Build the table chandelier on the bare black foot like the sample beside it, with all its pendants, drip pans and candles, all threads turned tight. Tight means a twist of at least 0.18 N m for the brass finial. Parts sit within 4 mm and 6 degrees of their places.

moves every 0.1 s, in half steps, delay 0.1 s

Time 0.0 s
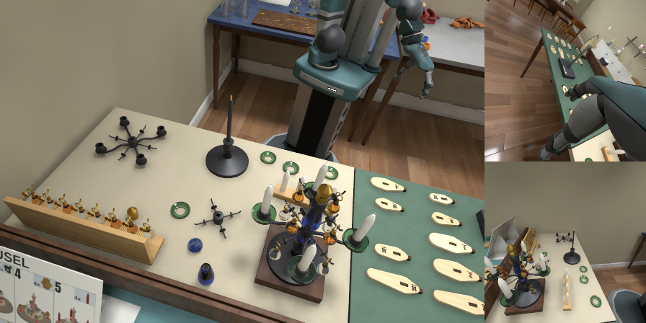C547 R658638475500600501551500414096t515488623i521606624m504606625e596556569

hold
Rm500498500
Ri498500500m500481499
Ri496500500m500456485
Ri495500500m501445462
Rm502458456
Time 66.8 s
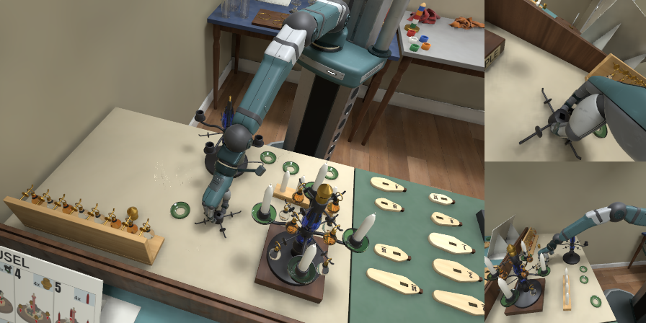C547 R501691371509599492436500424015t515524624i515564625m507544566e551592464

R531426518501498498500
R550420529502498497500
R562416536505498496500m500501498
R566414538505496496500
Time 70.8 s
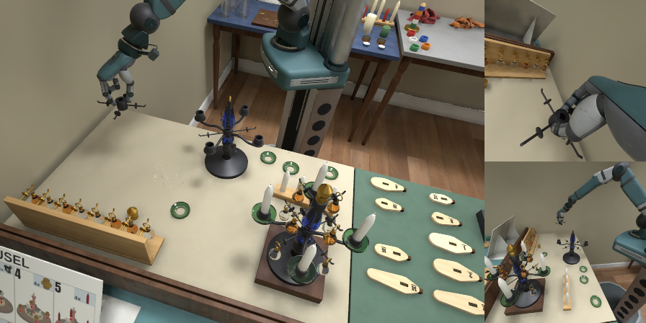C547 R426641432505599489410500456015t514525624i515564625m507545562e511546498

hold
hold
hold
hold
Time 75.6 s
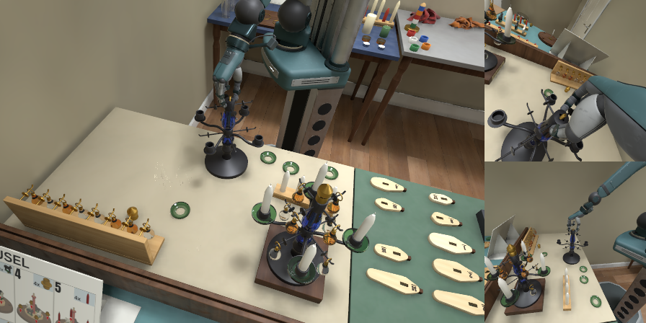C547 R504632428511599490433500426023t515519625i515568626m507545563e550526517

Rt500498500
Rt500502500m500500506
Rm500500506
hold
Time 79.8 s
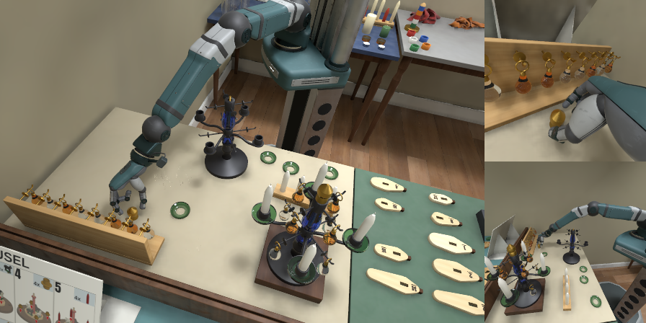C547 R439690372515591461407500463028t515517625i515576626m506544574e505599465

R501502498500500500500
R500500500
hold
Rt500506500i500494500
hold
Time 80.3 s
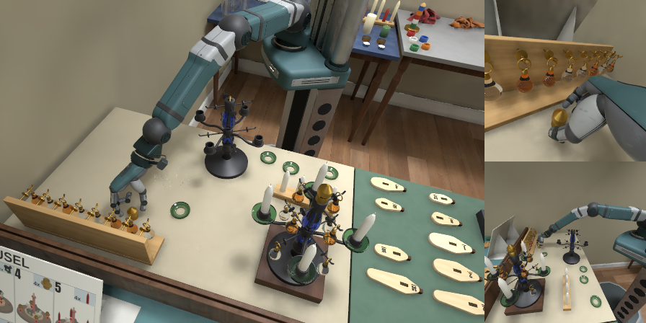C547 R439690371515591461407500463027t515517625i515576626m506544574e505599465

Ri500494500
Rt500505500i500494500
Rt500505500i500494500
Rt500505500i500494500
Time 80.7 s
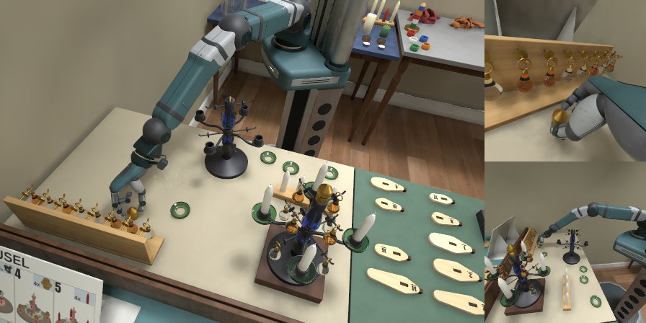C547 R439690371515591461407500463017t515524625i515568626m507544574e505599465

Rt500501500i500494500
Rt500505499i500495499
Rt501510497i502490497m500500497
Rt501516496i502487496
Rt501515496i502488496m500500497
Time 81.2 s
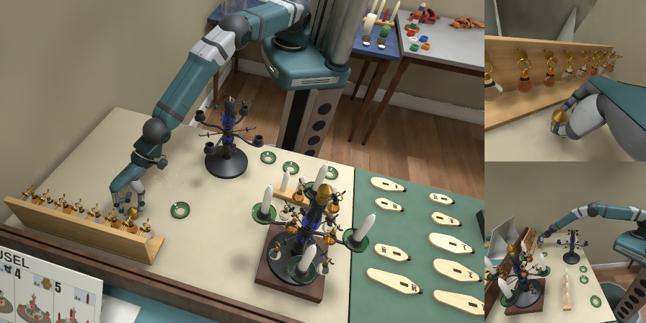C547 R439690371515591461407500463013t515526625i515565626m507544573e505599465

Rt501515496i502486496m500500497
Rm500500497
Rm500500497
hold
R500498500m500500497
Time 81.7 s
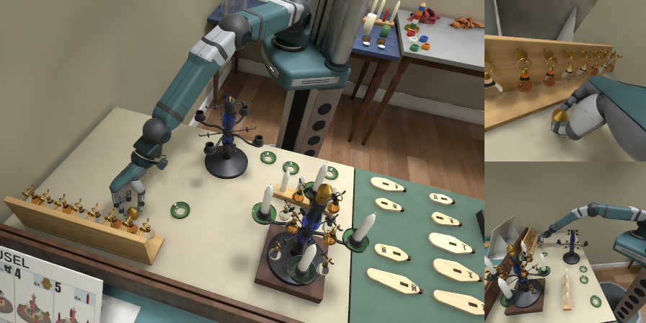C547 R439690371515591461407500463013t515527624i516565626m507544568e505599465

R501484503
R506466506
R520448521499498502500m500500497
R539438541501496503500
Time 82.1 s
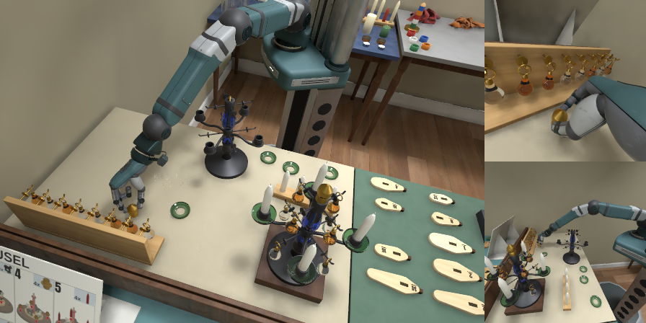C547 R441684373515591460407499463013t515527624i516565626m507544565e506591466

R556432555501496503500
R564430562501496503500
R567432564501496503500
R569430565501496503500
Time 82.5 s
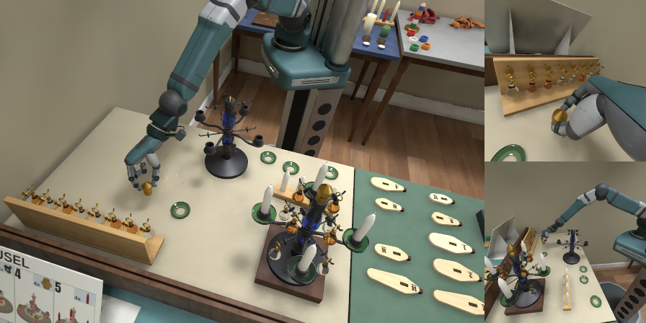C547 R453670385514591460408497460012t515527624i516565626m507544563e512567473

R570428563501496503500
R569426560500496500500
R568426558498498499500
R568424555498498499500
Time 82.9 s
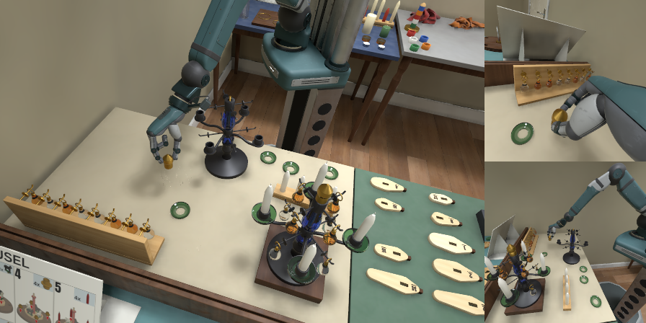C547 R467655398513590460409495458012t515527624i516565626m507544563e522548484

R569422553498498499500
R570422552497498498500
R570420552497498498500
R568418551495500497500
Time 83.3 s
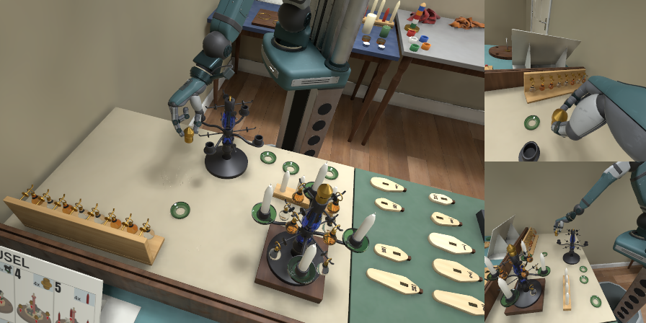C547 R481639409514589457410494458012t515527624i516565626m507544563e535534498

R568420551496500495500
R568422551498498496500
R569426553502496497500
R567434557505494496500t503514497m500501499
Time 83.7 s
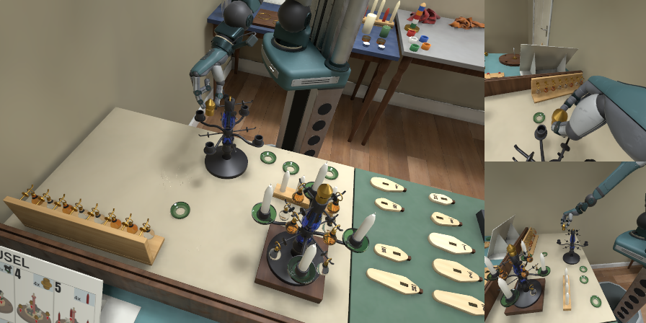C547 R494623420516588455410495457012t515527624i516565626m507544563e549526517

R555456552509494496500
R540476544514492496500
R523492525
R509496508
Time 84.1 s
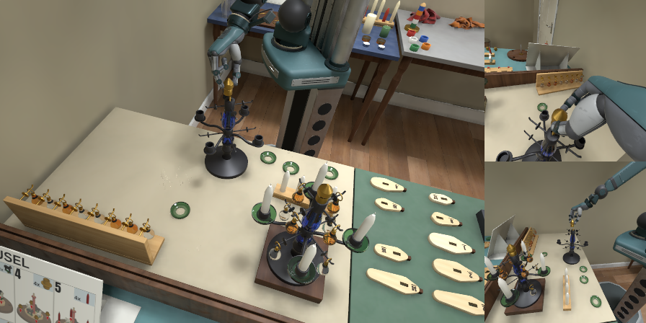C547 R503617429519590462412499453013t516527625i516565626m507545562e557524529

hold
hold
hold
hold
R500506500501500498500
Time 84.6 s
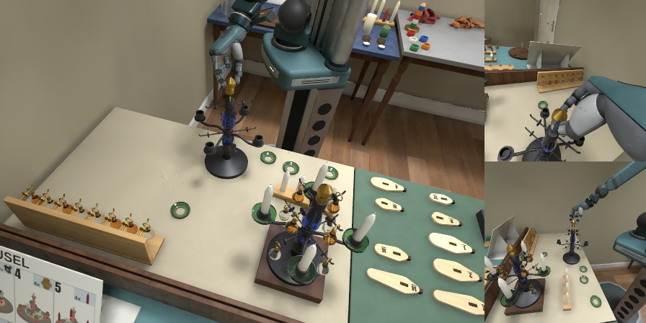C547 R503617429520591462412500453013t516527625i516565626m507545562e557524529

R500512500503500499500
R500516500
R500516500
R500514500
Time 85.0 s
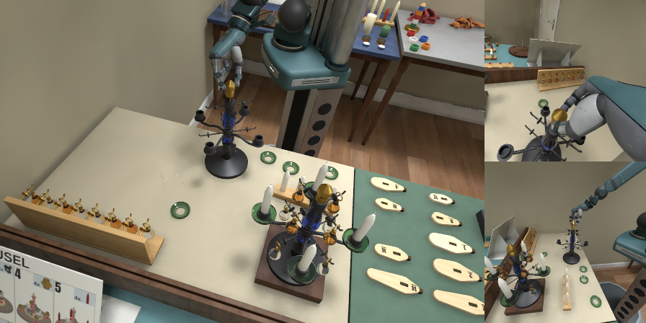C547 R503620429520591464412501453013t516527625i516565626m507545562e556524527

R500512500
R500512500
R500510500
hold
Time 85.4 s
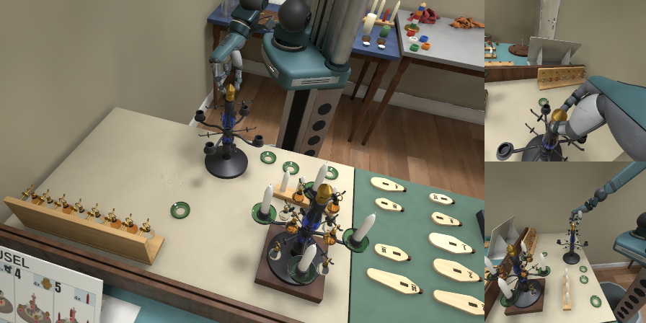C547 R504623430520591464412501453013t516526625i516564626m507545562e555524526

R498502499
Rt500515496
hold
R500500500 B500500500
hold
hold
hold
R500500500500500500500
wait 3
Ri501488496
Rt500507499i501494499
Rt500499500i501500500
Rt500497500i500502500
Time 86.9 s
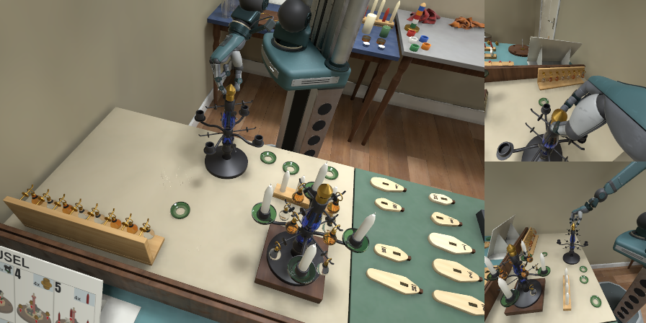C547 R504622430520591463412501453015t516525625i516565626m507545562e555524526

Rt500496500i500504500
Rt500493500i500509500m500499503
Rt500495500i500508500m500498507
Rt499498499i499504499m500499509
Rt499501499m500499507
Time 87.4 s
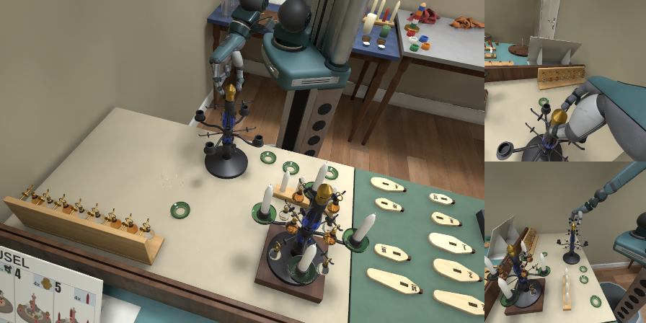C547 R504623430520591463412501453025t516519625i516574626m507543567e555524526

Rm499500505
hold
hold
R501504494519472515500m500501501
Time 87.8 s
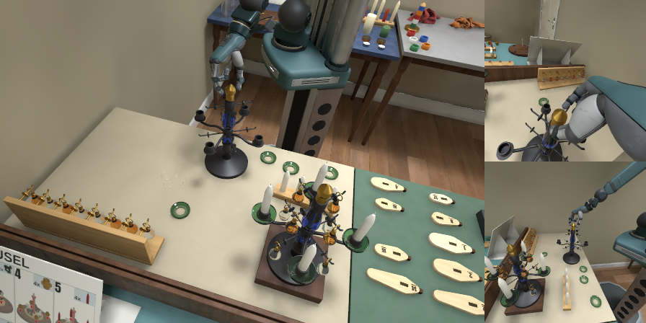C547 R504623430520591463412501453023t515520624i515573625m506543573e555524526

R503508490538444531500t500505500i501496500m500501500
R505506487546426540500t500499500i500501500m500501501
R509502489546418540500t500504500i500496500m501500500
R510500490546412540500t500499500i500500501m500500501
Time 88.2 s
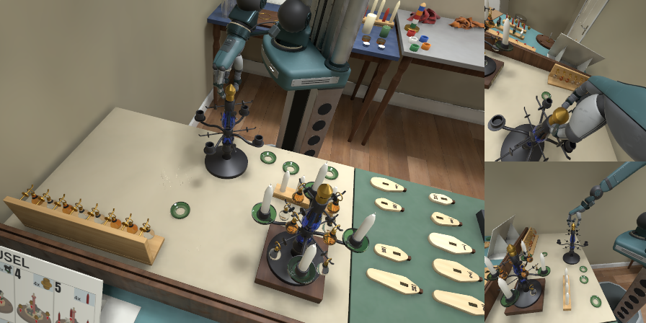C547 R504624429505600499444502417022t515522624i515573625m506544574e552525521

R509500492544408539500
R511502493542406536500i500501500
R511502497538406534500
R512504500538404531500
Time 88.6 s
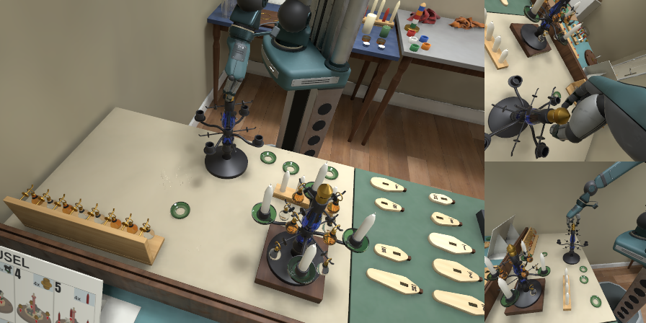C547 R504624428471593521504524403021t515521624i515572625m506544574e550526515

R511504502536404530500
R511504502535402527500
R507502504533402523500
R506502506532400521500
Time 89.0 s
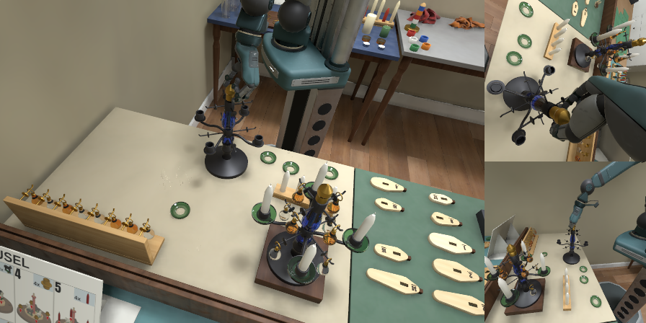C547 R505624429441580511557551435021t515521624i515572625m506544574e550527511

R502502508531398518500
R499502509530398515500
R497500510528398511500
R495500509528396507500
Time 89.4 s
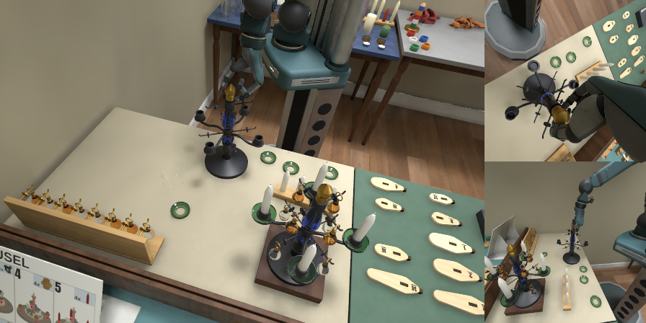C547 R505624429437573476574567509022t515521624i515573625m506544574e549527509

R493498508526398503500
R492498507523408500500
R491498504518422497500
R495500501511452497500
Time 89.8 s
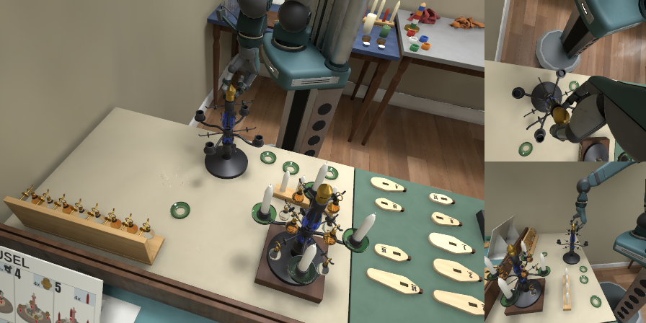C547 R505624429457579455555562556022t515521624i515573625m506544574e548528507

R497500501
hold
hold
Rt500504500i500495500
hold
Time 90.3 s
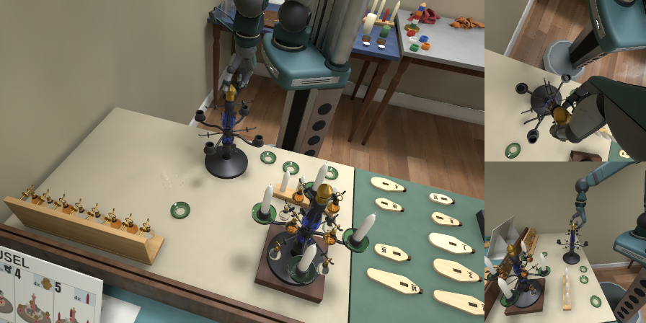C547 R505624429461580454551560561021t515522624i515572625m506544574e547528507

Rt500504500i499500500
R500500500500506500500t500499500i500499500
R504500498500540500500t500504499i501493499m500500499
R507498495500578500500t501509498i502488497m500500497
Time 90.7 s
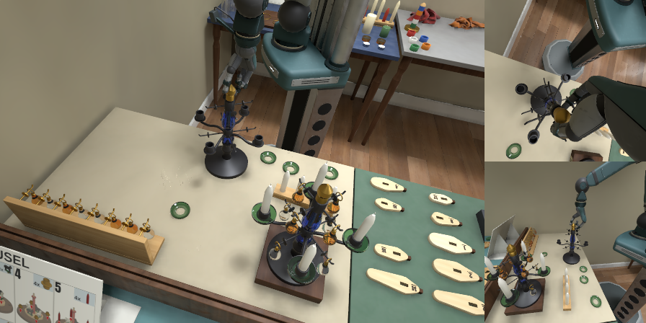C547 R505624430457580458558560555018t515524624i515571626m506544574e547528506

R508498491500602500500t501513497i501486496
R505498487500612500500i501488497m500500497
R504500486500616500500m500500497
R499500486497618501500m500500497
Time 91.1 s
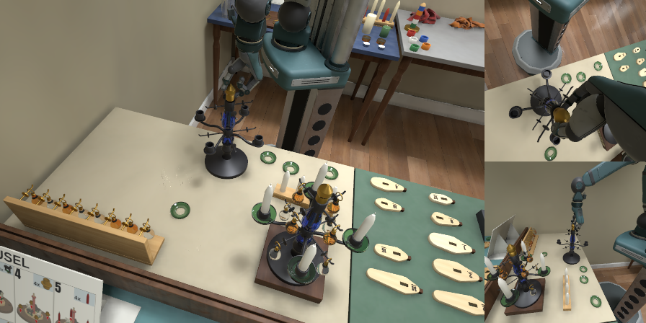C547 R505624429440580501580560499016t515525624i516568625m506544570e545531500

R496500486497618501500m500500497
R494498487500618500500m500500497
R491500488500618500500
R489500491499616502500m500500497
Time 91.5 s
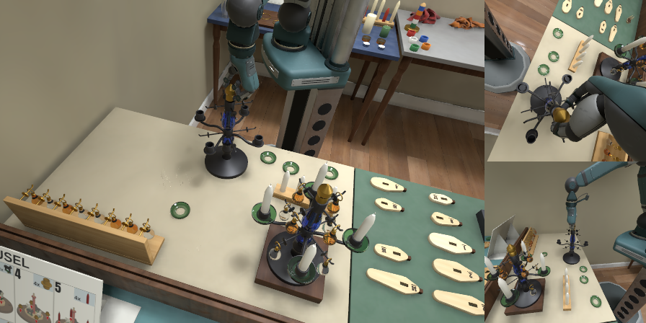C547 R505624428461580546552560440016t516525624i516568625m506544567e542534495

R487498495497618501500
R484498495500618500500m500500497
R485500498500618500500
R485500503500616500500
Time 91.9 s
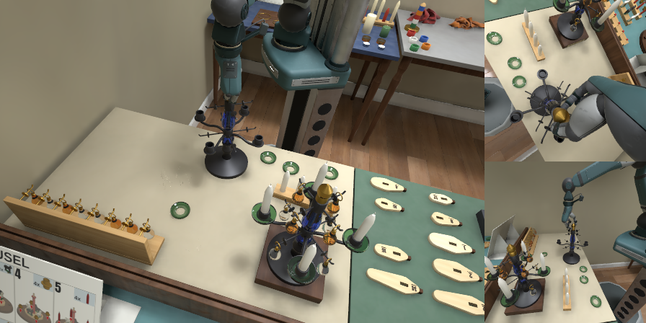C547 R504624428509580560489561421016t516525624i516568625m506544564e539535494

R485498505500618500500m500501499
R486498508500618500500
R490498510500618500500
R490498513500618500500
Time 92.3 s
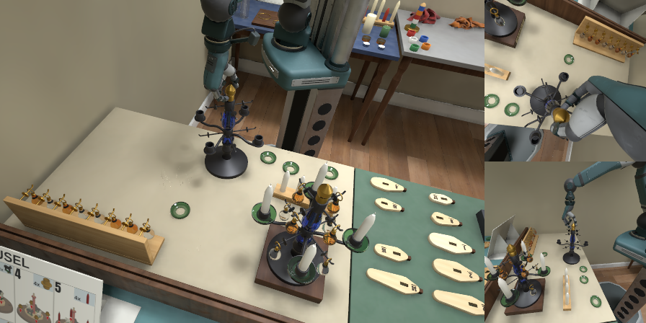C547 R504624428550580533433560456017t516525624i516568625m506545563e538533498

R492498514500618500500
R496498514500616500500
R500500516500618500500
R503500515500618500500
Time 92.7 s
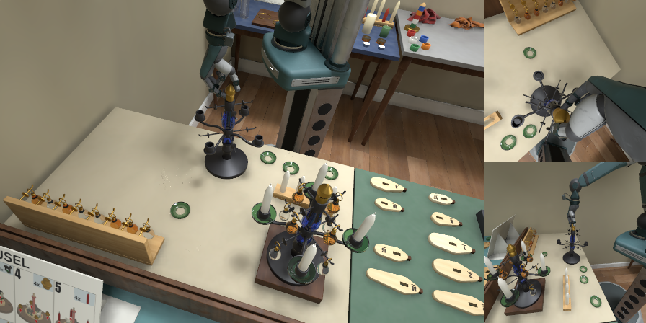C547 R504624429556580478425560529017t515524624i516567625m506545563e541530504

R505498515501618498500
R507498511501616498500
R510500510501618498500
R512498507500616500500t502513497
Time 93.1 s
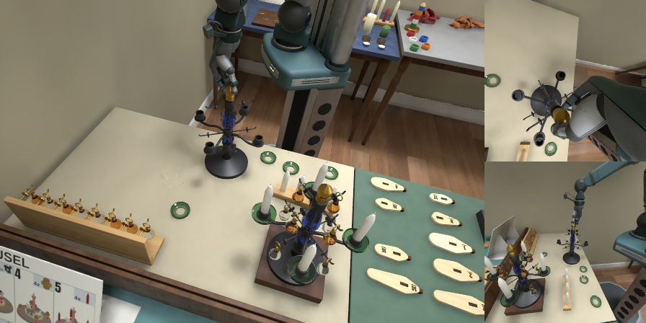C547 R504624429527580446465560572017t515524624i516567625m506545563e545528509

R511498504500610500500
R511498502500598500500
R506500501500562500500
hold
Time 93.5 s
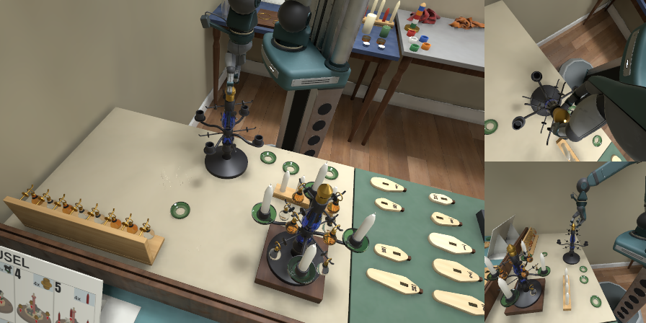C547 R504624430488580441516560578016t515525624i516568625m506545563e547528509

hold
R500498500500500500500
hold
hold
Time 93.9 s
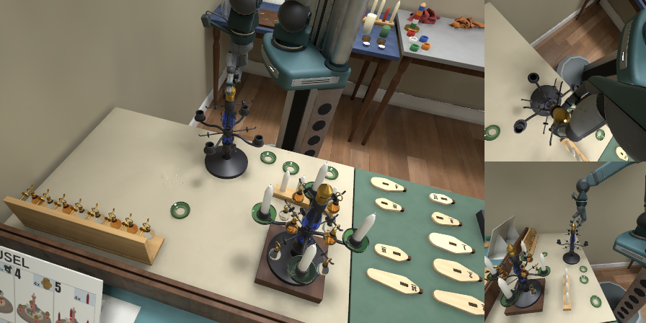C547 R504624430487580442517560578016t515525624i516568625m506545563e547528509

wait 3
R501498503
hold
hold
Rt501506499i500495499
R499498502500494500500t500501500i500500501
R495498501499460502500t500498500i500502500
R490498501499422502500t500498500i500502500
